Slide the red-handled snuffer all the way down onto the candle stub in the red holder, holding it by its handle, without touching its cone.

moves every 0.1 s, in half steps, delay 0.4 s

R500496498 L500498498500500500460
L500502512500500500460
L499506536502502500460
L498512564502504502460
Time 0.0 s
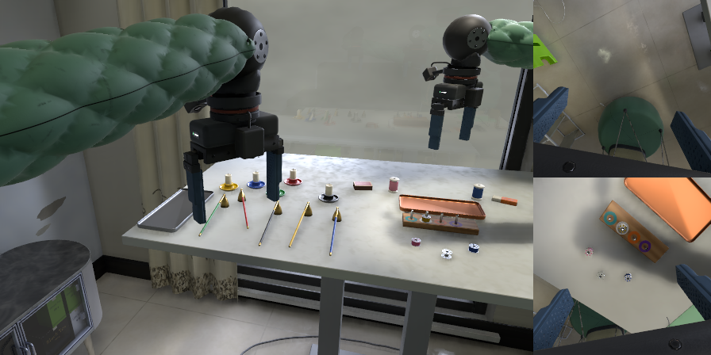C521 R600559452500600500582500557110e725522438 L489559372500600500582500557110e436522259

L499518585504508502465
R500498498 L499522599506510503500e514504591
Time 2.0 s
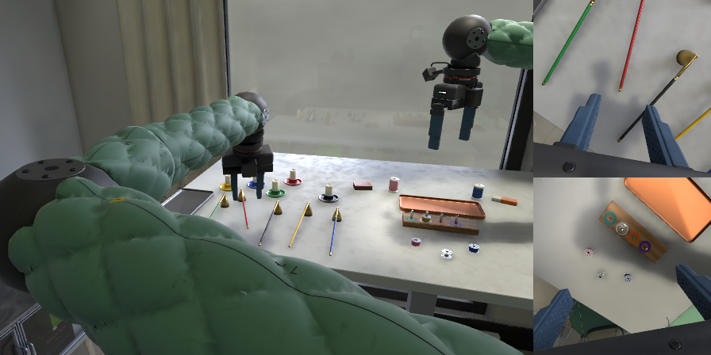C521 R600560452500600500582500557110e725521438 L487594459496597525599500514045e456539323

hold
hold
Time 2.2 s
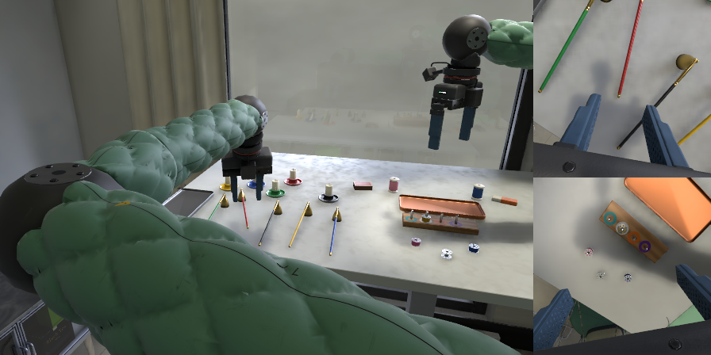C521 R600559452500600500582500557110e725521438 L487594460497597525599500514045e456540323

L499494494
hold
hold
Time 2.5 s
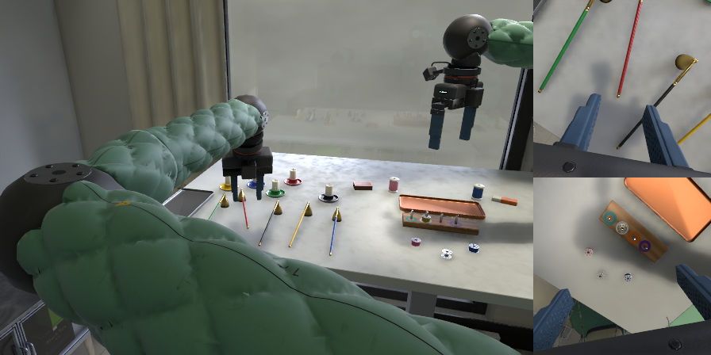C521 R600559452500600500582500557110e725522438 L487594460497597525599500514045e456540323

hold
L500500500500500500483
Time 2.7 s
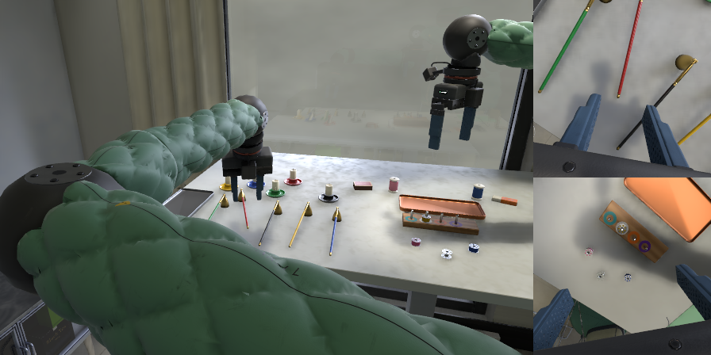C521 R600559452500600500582500557110e725522438 L487594459496597525599500514045e456539323

L498512516e517508524
L496528532
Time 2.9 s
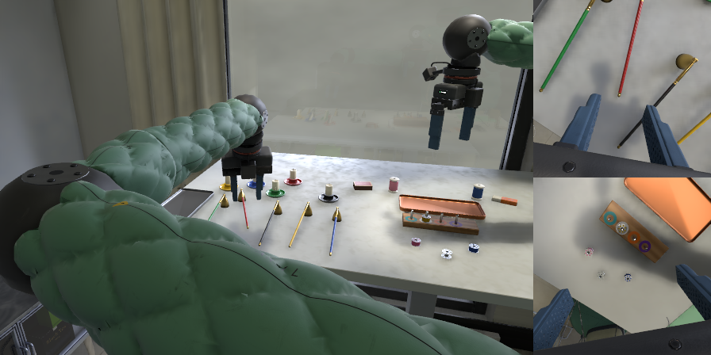C521 R600559452500600500582500557110e725521438 L487594459496597525599500514045e455539322

L495542542
L492550543
L493548535
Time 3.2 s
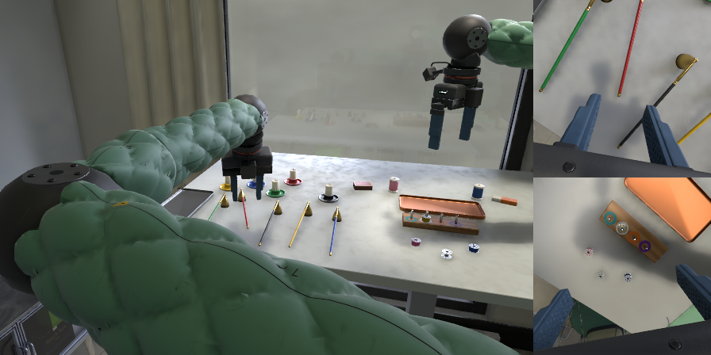C521 R600559452500600500582500557110e725522438 L487594460497597525599500514035e456539324

L495542524502498500500
L498536514
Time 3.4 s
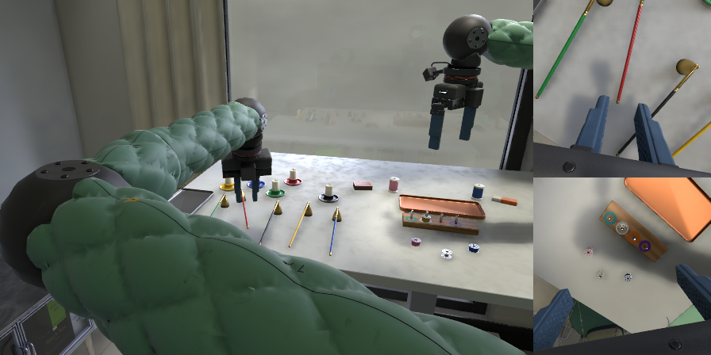C521 R600559452500600500582500557110e725522438 L487598464497597525599500514028e459542328

L499532508
L498522504e514516520
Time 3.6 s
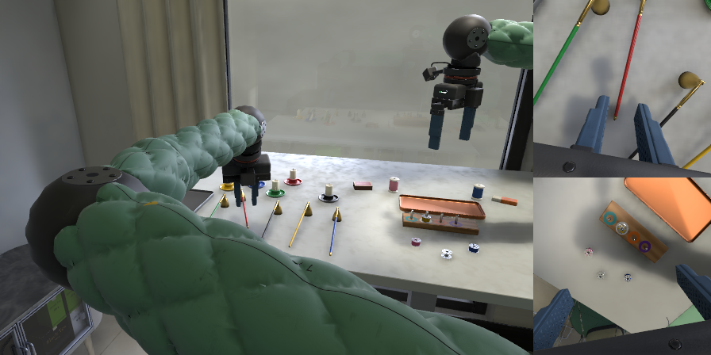C521 R600560452500600500582500557110e725522438 L486604469497597525599500514028e461545331

L498514502e514510518
L500504500e512510516
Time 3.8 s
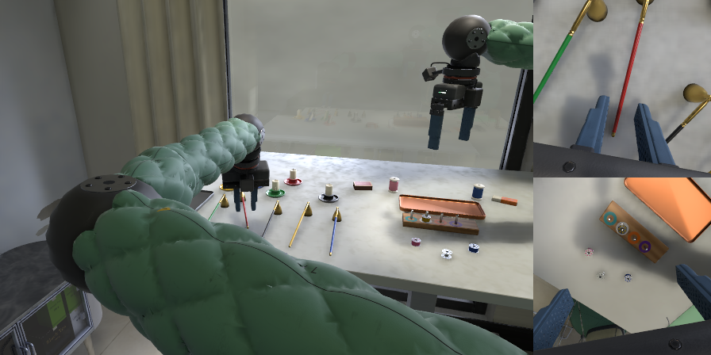C521 R600559452500600500582500557110e725522438 L486609471497597525599500515028e462548333

Le512516516
hold
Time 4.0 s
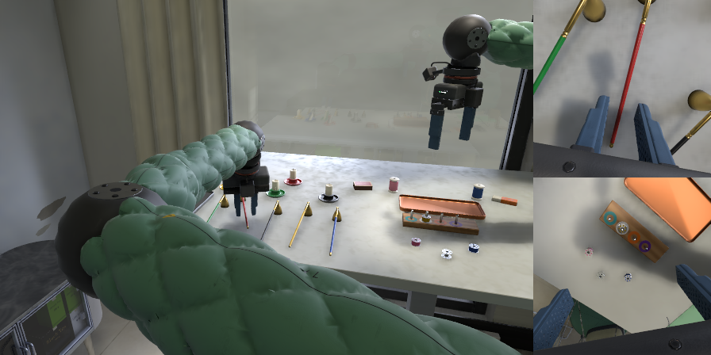C521 R600559452500600500582500557110e725522438 L486612472496597526599500514028e463549333

hold
L499496496500500500472
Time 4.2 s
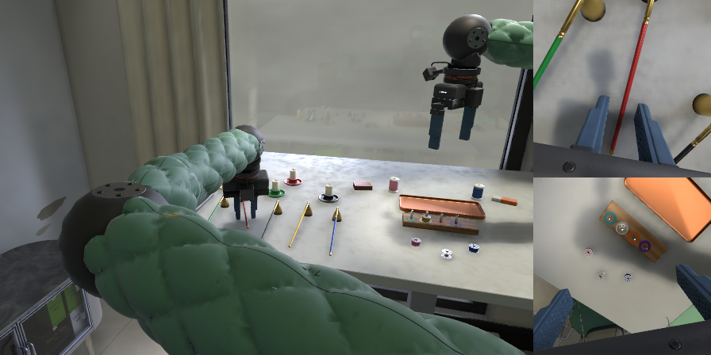C521 R600559452500600500582500557110e725522438 L485613472496597526599500515028e463549334

hold
L500496498
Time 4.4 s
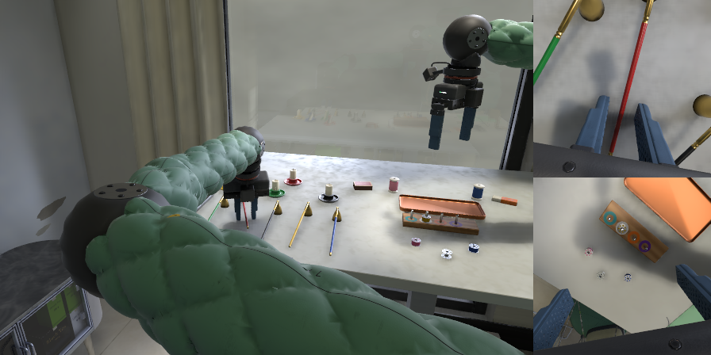C521 R600559452500600500582500557110e725521438 L486614472496597526599500515028e463549334

hold
hold
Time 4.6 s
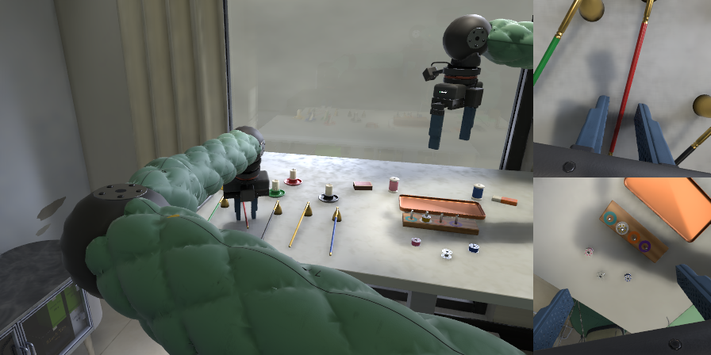C521 R600559452500600500582500557110e725521438 L485614472496597526599500515028e463549334

hold
L500494498
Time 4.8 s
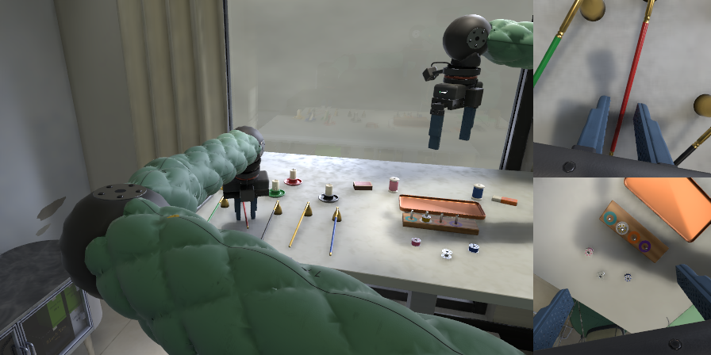C521 R600559452500600500582500557110e725521438 L485613472496597525599500515006e463549334

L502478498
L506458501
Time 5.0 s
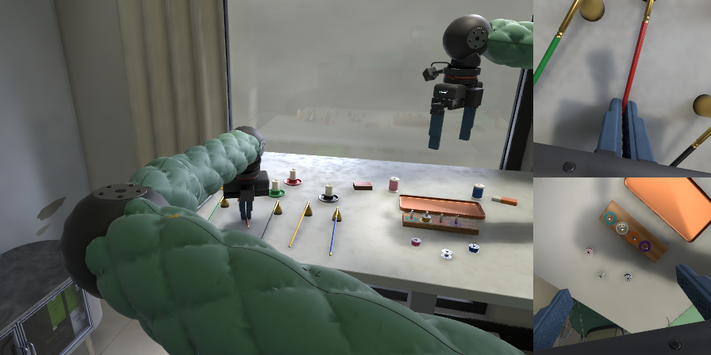C521 R600559452500600500582500557110e725521438 L485613472496597526599500515004e463549334

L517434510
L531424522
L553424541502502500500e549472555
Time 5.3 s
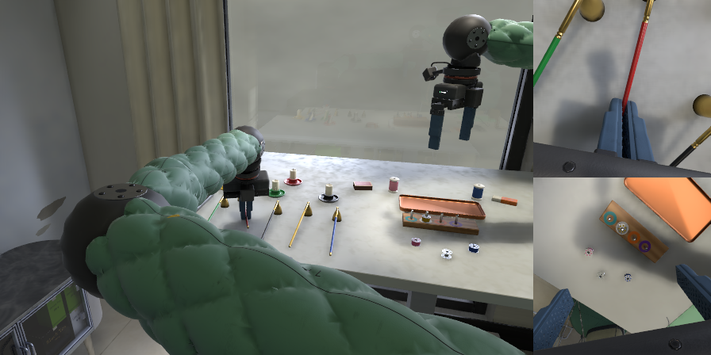C521 R600559452500600500582500557110e725521438 L486612472496597525599500515004e463548334

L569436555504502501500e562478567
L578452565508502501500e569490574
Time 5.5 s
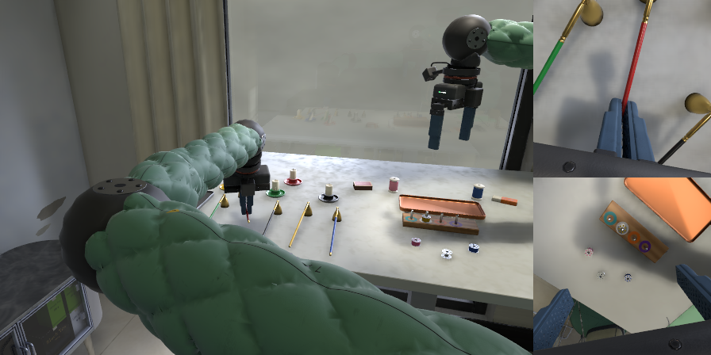C521 R600559452500600500582500557110e725521438 L487607473496597526599500515005e464546335

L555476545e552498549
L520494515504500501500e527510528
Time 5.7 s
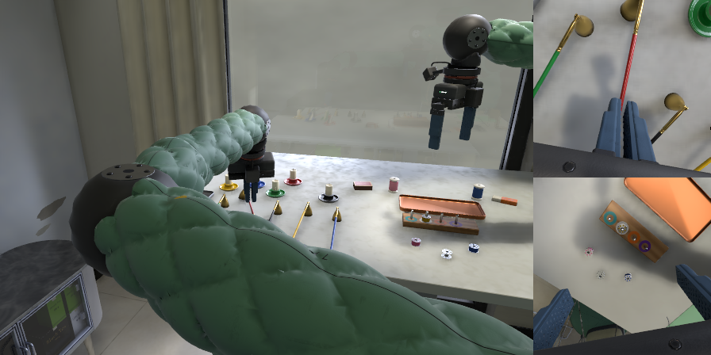C521 R600559452500600500582500557110e725522438 L492599477497597526599500514000e467542339

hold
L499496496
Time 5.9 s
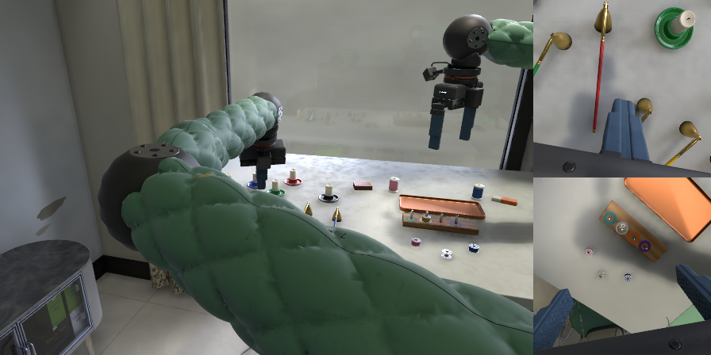C521 R600559452500600500582500557110e725521438 L500593485496596528599500513000e474540345

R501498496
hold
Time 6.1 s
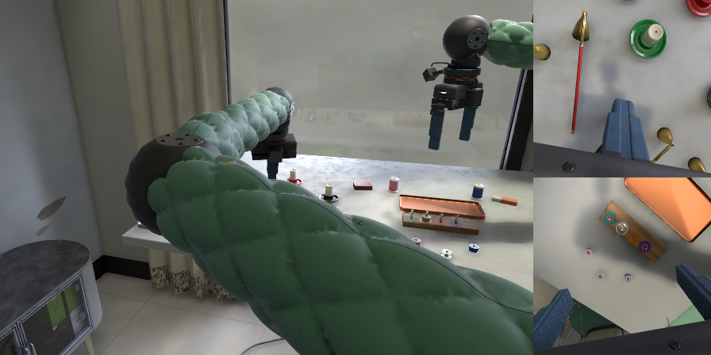C521 R600560452500600500582500557110e724521438 L503593487496596529599500513000e475539346

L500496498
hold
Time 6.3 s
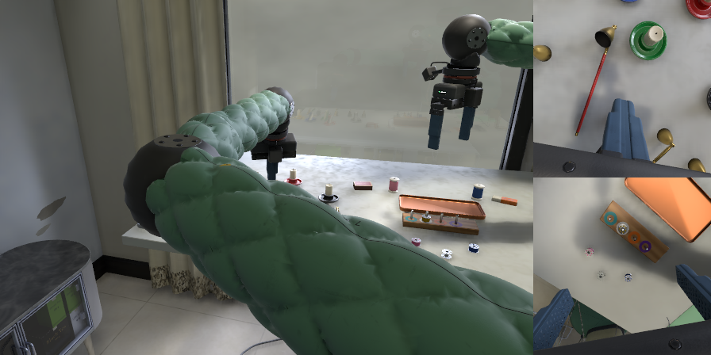C521 R600559452500600500582500557110e725521438 L503593487496595530599500513000e475539346

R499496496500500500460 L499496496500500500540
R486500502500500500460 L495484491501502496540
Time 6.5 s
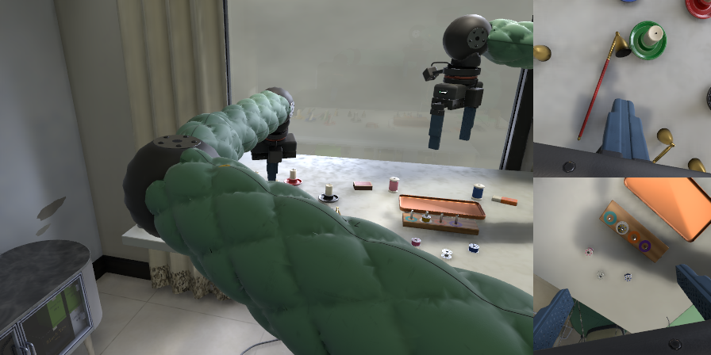C521 R600560452500600500582500557110e725521438 L503593487496595530599500513000e475539346

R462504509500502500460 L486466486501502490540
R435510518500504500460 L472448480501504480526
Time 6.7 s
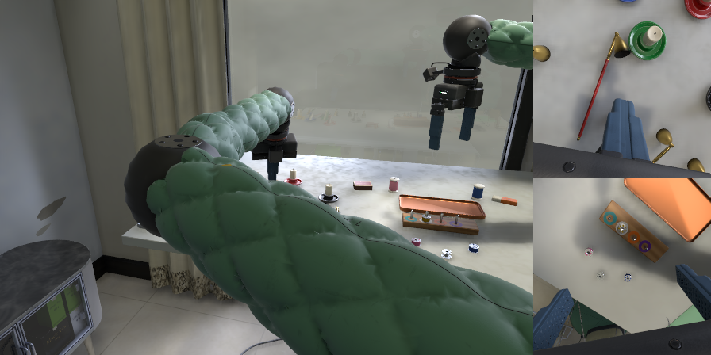C521 R600560452500600500582500557110e725521438 L503593487496595530599500513000e475539346

R412514527500508500465 L465438473502506470500
R401516531502510500500e397492533 L464436469503508464500
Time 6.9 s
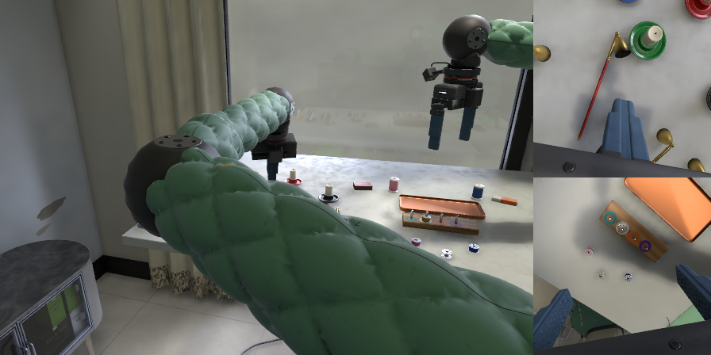C521 R599560452500600500582500557102e724521438 L503592486497595530599499513019e475539346

R393520534502510500500e391492530 L464438469503510462500
R395518535502510500500e390494526 L468446470501510464500
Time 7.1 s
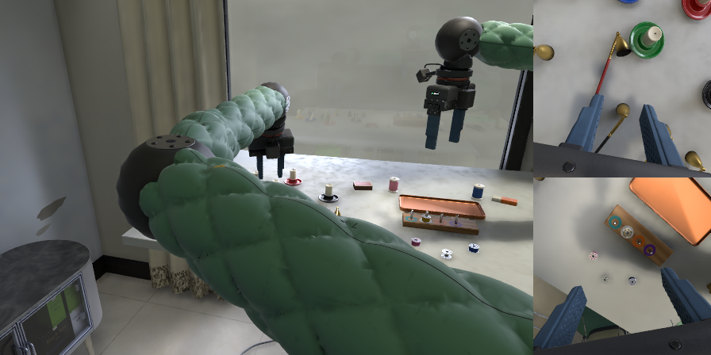C521 R591561455500600499583500555051e718521441 L499586484506595530599490511045e472539343

R396522537500512500500e388504524 L466448469501508464500
R394522537500516502500e382508521 L464450469501508464500
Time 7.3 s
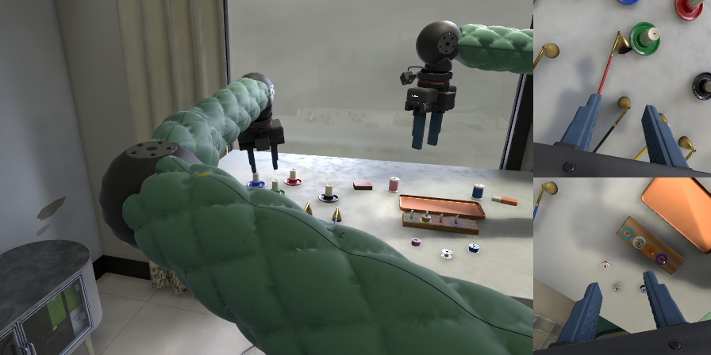C521 R583563458500600499585500553045e708519444 L496581482516594530598480509045e468541339

R395526535502516500500e381514517 L460454469503508464500
R393526534502518500500e377514512 L458454464503510464500
